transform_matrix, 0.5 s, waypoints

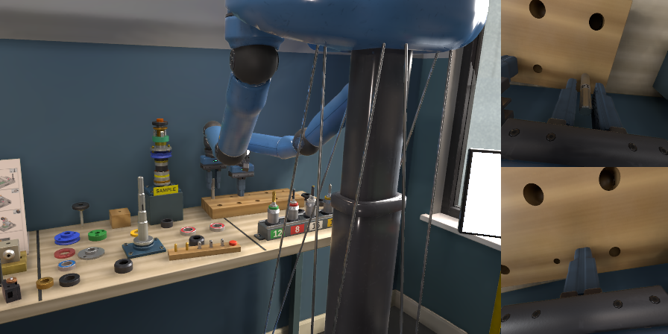R 619 -31 54, 0 0 -100, 8 100 0, 0. L 629 88 98, 0 0 -100, 9 100 0, 24. Base. Camera -786 686 548, 85 -46 -24, -47 -88 2
right matrix: -0.997 0.083 0.003 0.619 0.083 0.997 0.002 -0.031 -0.003 0.002 -1.000 0.054; gripper: 0.000
left matrix: -0.996 0.086 0.005 0.629 0.086 0.996 -0.001 0.088 -0.005 -0.001 -1.000 0.098; gripper: 0.024
base: 0.000 0.000 0.000

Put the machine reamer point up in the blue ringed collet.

right matrix: -0.997 0.074 -0.003 0.617 0.074 0.997 0.000 -0.032 0.003 0.000 -1.000 0.037
left matrix: -0.997 0.083 -0.002 0.632 0.083 0.997 0.001 0.088 0.002 0.000 -1.000 0.096; gripper: 0.000
base: 0.000 0.001 0.000
